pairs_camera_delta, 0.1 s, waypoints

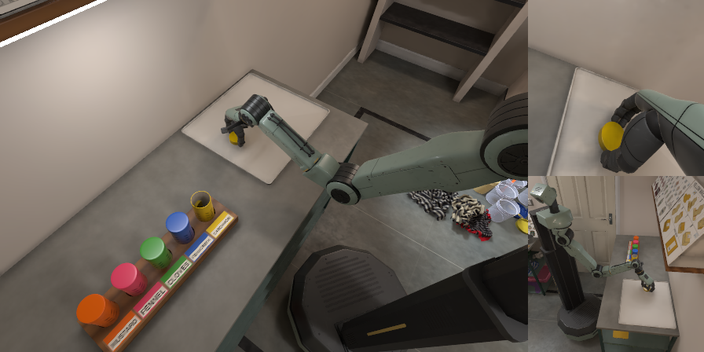R -103 -152 1058, -4 55 83, -42 -77 49, 58, tips 20 18 149, 31 95 150, 8 94 150, -13 49 80. Base. Camera 822, 4 -56 -83

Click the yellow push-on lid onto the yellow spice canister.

position x=+0 y=-1 z=-1 rotation rx=-0.2 ry=-0.5 rz=-0.3 grip=-3 thumb thumb_x=-1 thumb_y=-1 thumb_z=+0 index index_x=+0 index_y=-5 index_z=+0 middle middle_x=+0 middle_y=-1 middle_z=+0 ring ring_x=+0 ring_y=+0 ring_z=+0 | base forward=+0 left=+0 turn_left=+0.0
